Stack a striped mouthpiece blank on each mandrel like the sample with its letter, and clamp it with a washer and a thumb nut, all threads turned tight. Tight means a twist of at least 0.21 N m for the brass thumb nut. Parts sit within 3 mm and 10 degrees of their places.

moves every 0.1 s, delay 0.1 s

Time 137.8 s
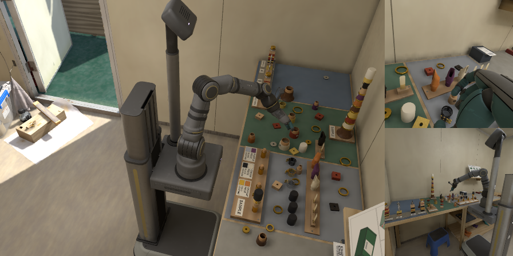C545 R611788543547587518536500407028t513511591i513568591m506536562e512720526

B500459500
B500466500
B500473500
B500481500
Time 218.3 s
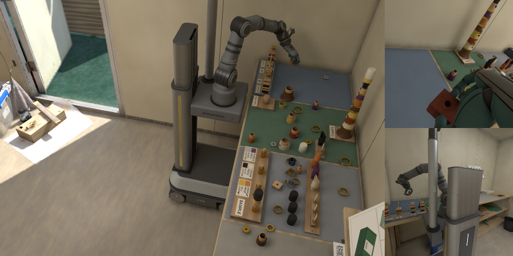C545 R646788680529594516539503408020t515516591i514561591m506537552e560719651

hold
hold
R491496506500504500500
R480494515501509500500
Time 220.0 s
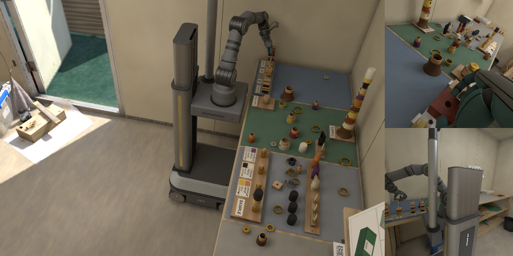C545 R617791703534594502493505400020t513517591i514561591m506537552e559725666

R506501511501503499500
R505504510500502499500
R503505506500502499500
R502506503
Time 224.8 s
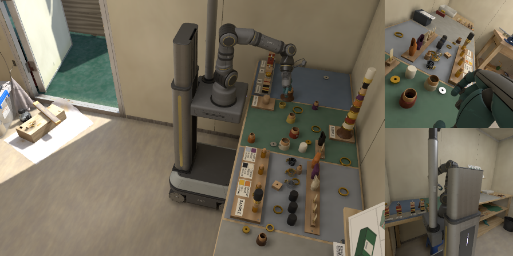C545 R620782593526596490457502410029t513511591i513568592m505536562e542715623

R489517427499503501500
R488518427499503501500
R487519428499503500500
R486519429
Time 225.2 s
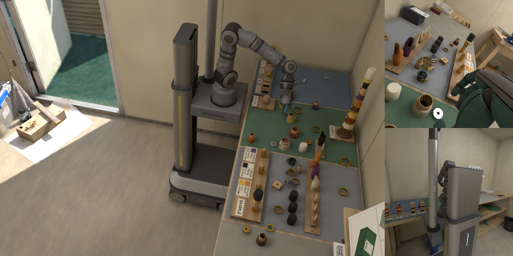C545 R615789566524596488454501411029t513511591i513568592m505536562e546715626

R485519429499502500500
R484520428
R484522428
R482523429499501500500
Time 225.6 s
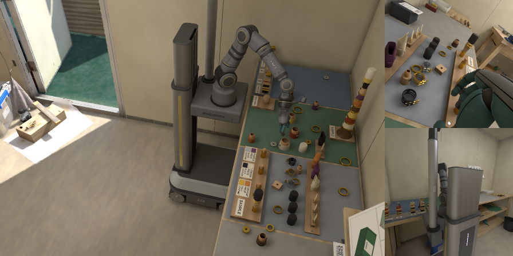C545 R609796541524596488452501412029t513511591i513568592m505536562e565718630

R481524430
R480526431
R480528432499501499500
R479529435
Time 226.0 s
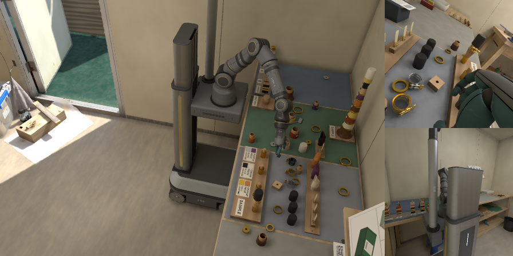C545 R601805515523596487451500413029t513511591i513568592m505536562e577726615

R480529439
R483528451
R488524465
R495516481
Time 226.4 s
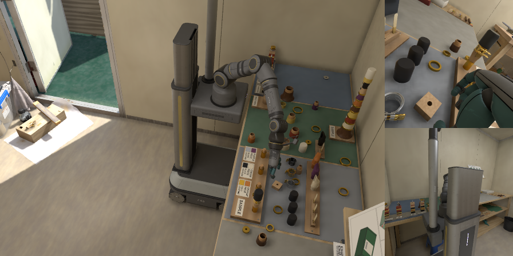C545 R593815495523596487450500413029t513511591i513568592m505536562e578737597

hold
hold
R501500500
hold
R501502500
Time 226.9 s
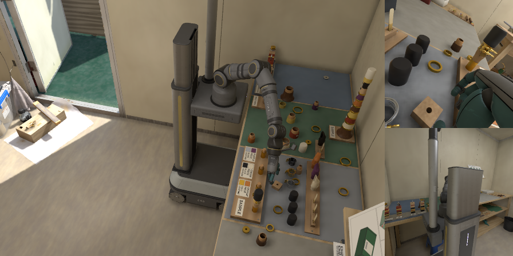C545 R592818492524596486450500413029t513511591i513568592m505536562e578741592

R506511497
R511521495
R511525494
R508522496t500503500i500497500
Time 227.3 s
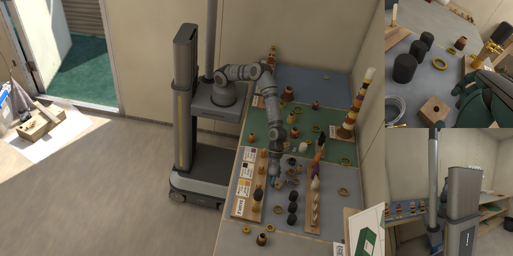C545 R595823490524596487450500413029t513511591i513568592m505536562e579744591

R504514498t501506500i501495500
R501508500500499500500i501495500
Ri501495500
R500501500i500495500
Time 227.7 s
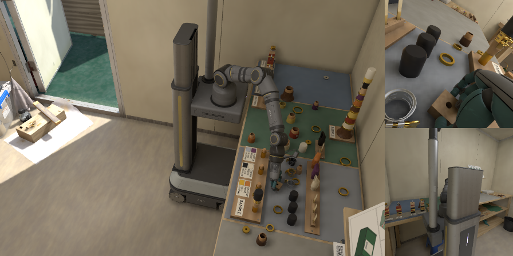C545 R596828490524596487451500413022t514515591i514563592m505536562e581748589

Rt499498499i500498499
Rt499502499i500496498m500500499
Rt500506498i501494497m501500497
hold
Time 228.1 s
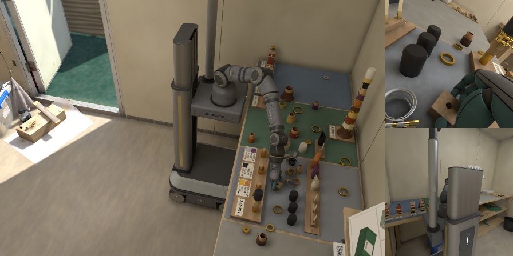C545 R596828490524596487451500413021t513515590i514560591m505536561e581749589

Rt501508498i501492498m500500497
Rm500500497
R500499501
Rm500500497
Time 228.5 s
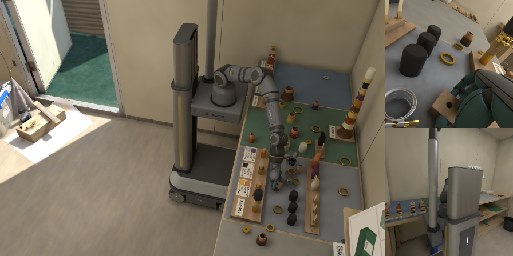C545 R596828490524596487451500413020t514517590i514561591m505537557e581749589

hold
hold
R500487500m500500498
R500472502
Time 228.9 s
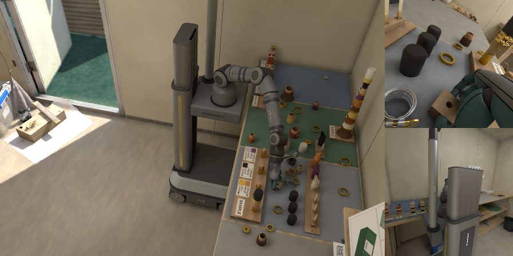C545 R596828490524596487451500413020t514517590i514561591m505537555e581748589

R501456510
R502448521500499500500m500501499
R503446537
R505450550500498500500
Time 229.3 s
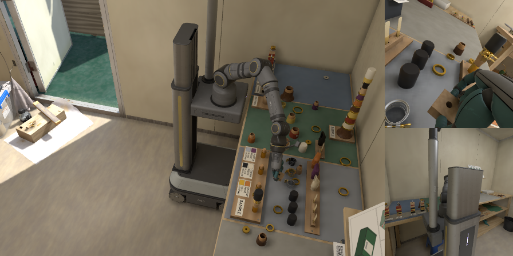C545 R597812494524596486452500413020t514517591i514561591m505537553e579740594

R506458562501497500500
R506466568501496500500
R506473571501496500500e465465552
R507477573501497500500e452470545
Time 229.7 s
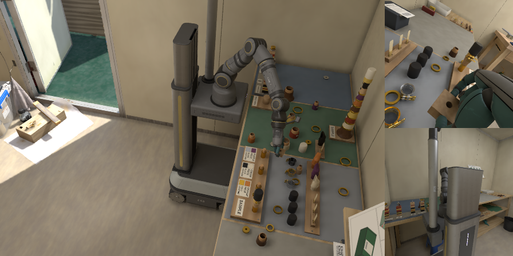C545 R599797517525596487455500411020t514517591i514561591m505538553e573725613

R507481574502497500500
R507485575502497500500
R506488575502496500500
R506489574501496500500
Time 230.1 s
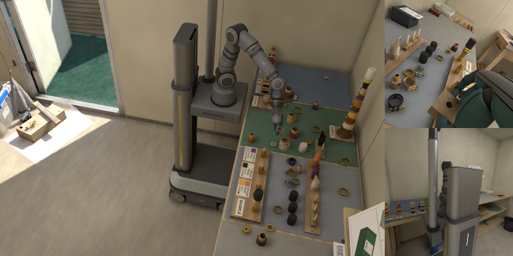C545 R601790544526596490459502409020t514517590i514561591m505538553e552715626

R507489574500496501500
R507490574500497501500
R508491575501497500500
R507493576501496500500
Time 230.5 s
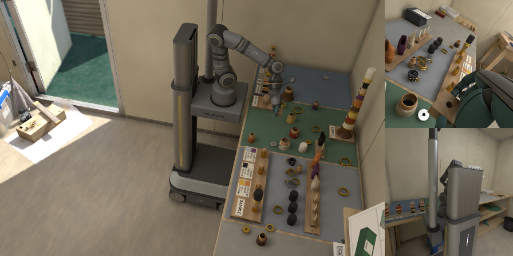C545 R604787571527596491463501407020t514517590i514561591m505538553e530716625

R507494576501496500500
R507495576501496500500
R508496576502496500500e507498497
R508497576502496501500e515496499
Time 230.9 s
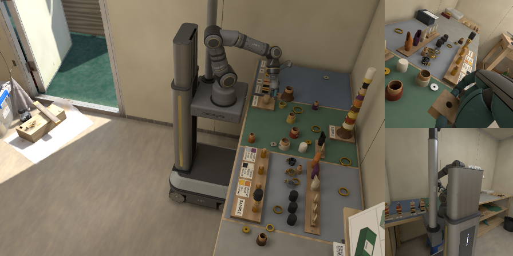C545 R606785599528596492468502405020t514517590i514561591m505538553e524718624

R508498576502496501500e522494504
R508499577501497500500e527493510
R508500577501497500500
R507501577501496500500
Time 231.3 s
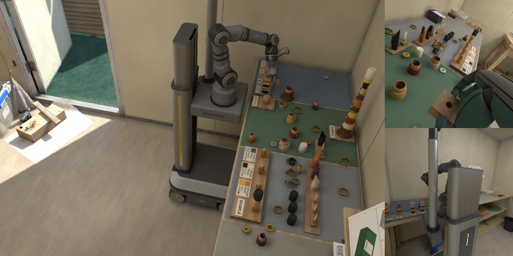C545 R609784627528596494472503404020t514517590i514561591m505538553e531716625

R507502577502496500500
R507502577502496500500
R508503577502496500500
R508504577501496500500
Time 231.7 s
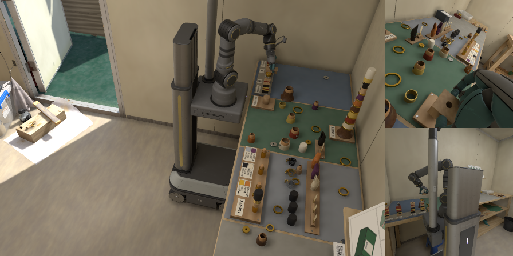C545 R612784655528596496476503403020t514517590i514561591m505538553e544714634

R507506577501496500500
R507507576501496500500
R507508574502496500500
R507509570502496500500
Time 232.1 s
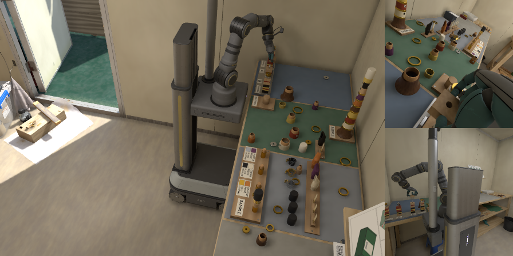C545 R615786683529596498481503402020t514517590i514561591m505538553e558718647

R505511558
R504512543501498500500
R502509525
hold
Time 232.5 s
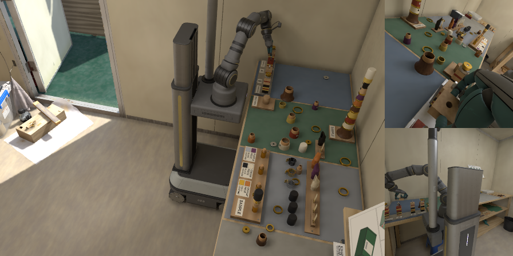C545 R616790703528596499484504401020t514517590i514561591m505538553e568726661

hold
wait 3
R501499498
hold
hold
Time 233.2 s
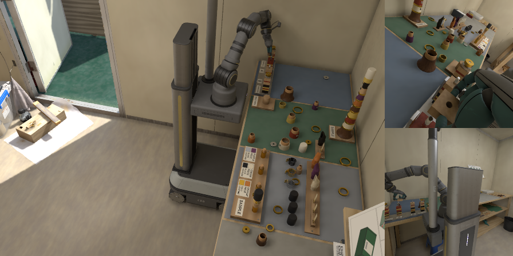C545 R617791704528596500485505401020t514517590i514561591m505538553e569728663

R501500499
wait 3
R503499502
R506500506
R507502508
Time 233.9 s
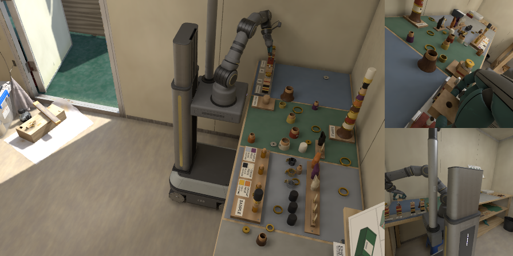C545 R617791705528596500485505401020t514517590i514561591m505538553e569728663

R507504507501501499500
R504505504
R502506502
R501508500
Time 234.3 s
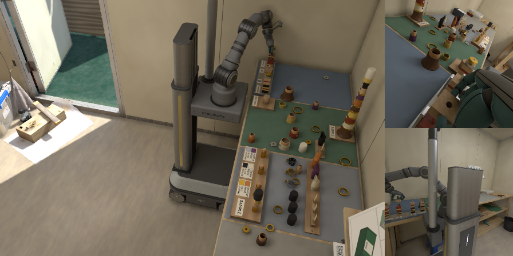C545 R619792708529596500484505401020t514517590i514561591m505538553e571730666

R501510499
R500513499
R500514499
R499510499
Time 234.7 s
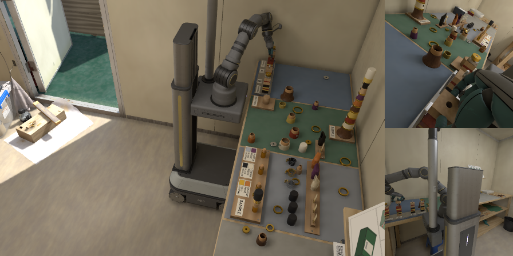C545 R619796708529596501484506401020t514517590i514561591m505538553e571731667

R500505498
hold
hold
R500499499
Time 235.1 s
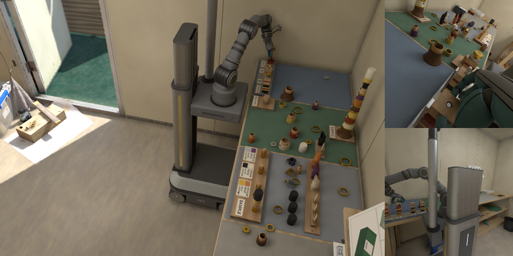C545 R619799708529596501484506401020t514517591i514561591m505538553e572732667

hold
hold
R500506499500499501500
R500512499t500505498i501494498
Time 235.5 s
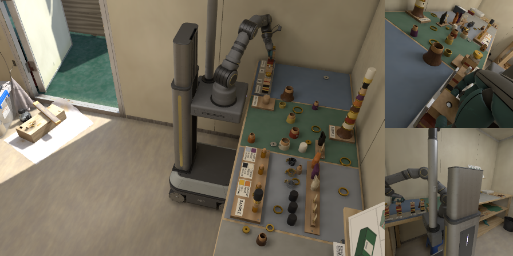C545 R619799708529596501484506401020t514517591i514561591m505538553e572732667

R501514499499499501500t500502500i500498500
R501511499499500501500t500499500i500501500
R501507499t500498500i500501500
Rt500498500i500502500
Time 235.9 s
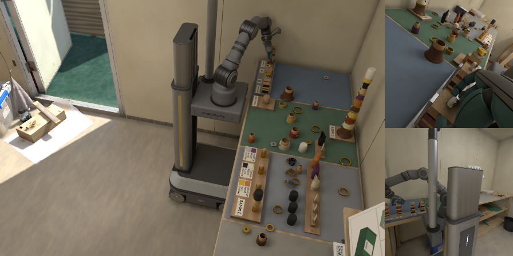C545 R619803708528596500485504401022t514516591i514562592m505538553e573733668

R500500499500500500500t500497500i500502500
Rt499495500i499505500m500500501
Rt498497500m500499505
Rt499498500m500500505
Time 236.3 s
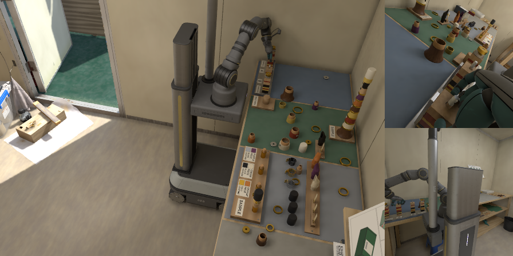C545 R619804708528596499484504401028t513512591i513566592m505537553e573733669

R500498499t500502500i500499500m500500505
R501489499m500500505
R504479499500499500500
R515476497500494499500
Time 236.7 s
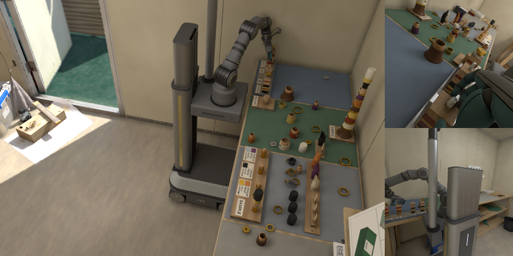C545 R620802708528596500485504401027t513512591i513566592m505537560e573733668

R529480494499487498500m500500501
R546488491499480496500m500500501
R559496489499474495500
R567503488500471495500
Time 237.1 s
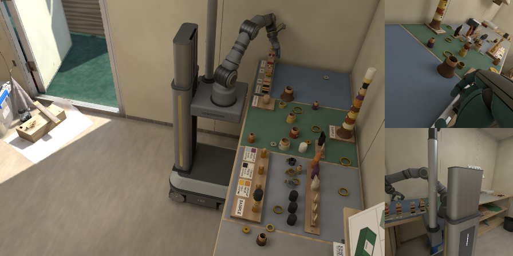C545 R631795706530595504502503400026t513513591i513566592m505537562e573732666

R570507487500470495500
R570511487501470495500
R570514487502470495500
R570516487502469495500
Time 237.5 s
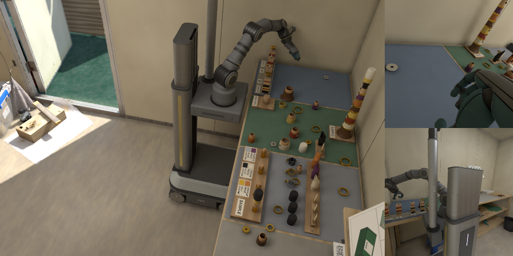C545 R657798702532594516539502408026t513513591i513566592m505537562e578732662

R570518487503469494500
R570521487503469494500
R569524487504470495500
R568528488504470496500
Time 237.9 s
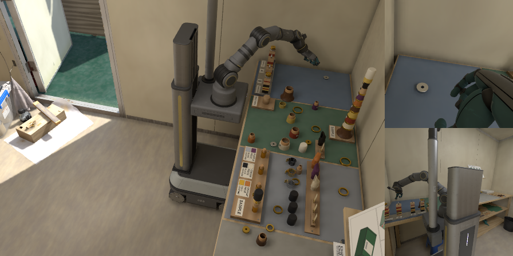C545 R682805698528591530571501429026t513513591i513566592m505537562e587737657

R564531488504472496500
R550532490504479497500
R533529492503486497500
R517519496
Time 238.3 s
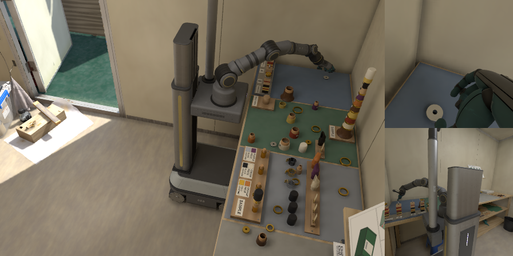C545 R703816695520589541589501455026t513513591i513566592m505537562e601752650

hold
hold
hold
hold
hold
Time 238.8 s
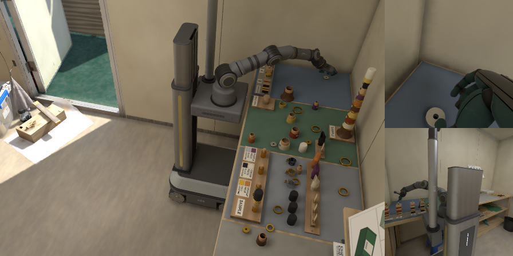C545 R706820694520588543591500458026t513513591i513566592m505537562e604759649

R499499499
R499499500
hold
hold
hold
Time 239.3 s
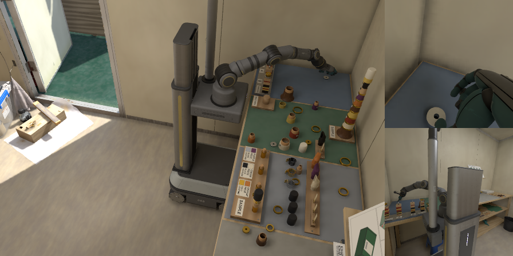C545 R705820694520588543591500458026t513513591i513566592m505537562e604758649

R502511503500499500500
R504522506
R504528507
R503523505t500502500i500497500
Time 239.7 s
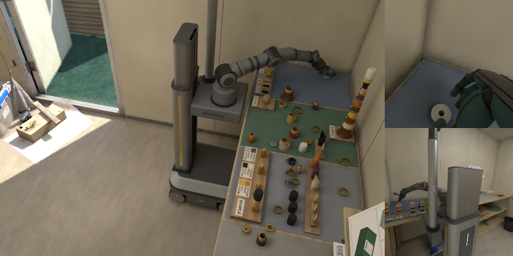C545 R706825696519588543591500459026t513513591i513566592m505537562e604762650

R501515503501500500500t501504500i501495500
Ri501495500
Ri501495500
R500500499t500502500i500495500
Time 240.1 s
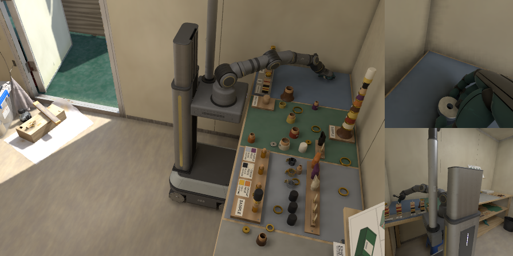C545 R707830697519588543591500459020t514516591i514561592m505537562e605768652

Rt500502500i500495500
Ri500497500
Rt500501499i501498499
R500498499t500504499i501496498m500500498
